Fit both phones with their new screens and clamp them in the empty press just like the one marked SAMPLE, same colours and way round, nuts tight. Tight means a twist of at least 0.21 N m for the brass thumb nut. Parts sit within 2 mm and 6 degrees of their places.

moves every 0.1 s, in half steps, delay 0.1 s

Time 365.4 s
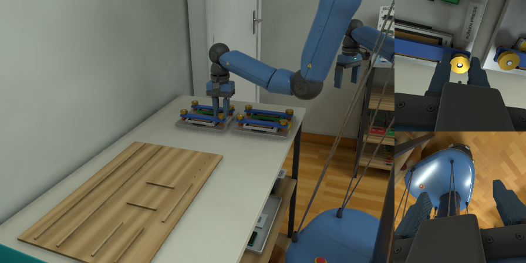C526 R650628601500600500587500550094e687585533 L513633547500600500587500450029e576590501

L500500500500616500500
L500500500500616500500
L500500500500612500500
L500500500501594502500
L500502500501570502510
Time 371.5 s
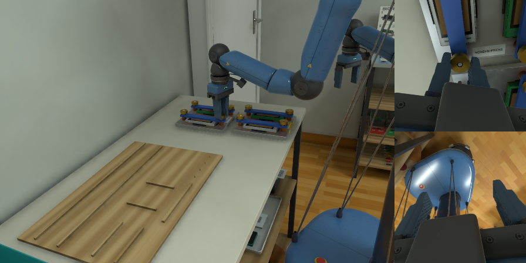C526 R650628601500600500587500550094e687585533 L513633547500600500577500563029e576590501

L500500500498616501500
L500500500498616501500
L500500500500616500500
L500500500501616502500
L500500500501616502500
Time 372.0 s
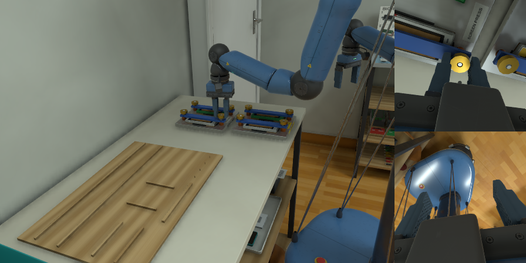C526 R650628601500600500587500550094e687585533 L513633547500600500592500460029e576590501

L501500502500616500500
L500500500500614500500
L500500500500616500500
L500500500500612500500
L502500499500594500500
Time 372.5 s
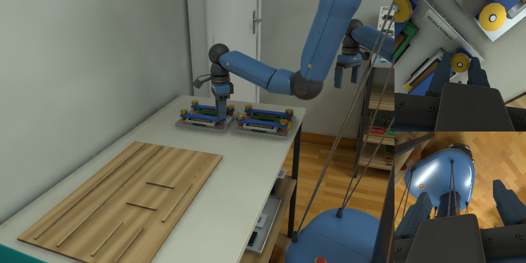C526 R650628601500600500587500550094e687585533 L513633547500600500506500400029e576590501

L502500499500570500510
L502500499500538500507
hold
hold
L500500500
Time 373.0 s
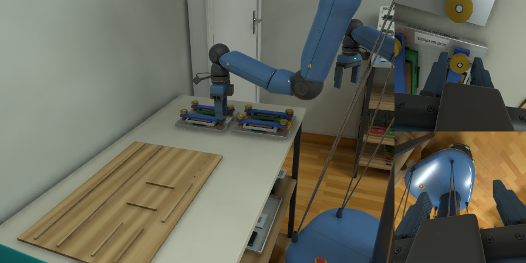C526 R650628601500600500587500550094e687585533 L513633547500600500464500407036e576590501

hold
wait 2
L500500500500474500500
L500498500500444500500
L500498500500416500500
L500500500500394500500
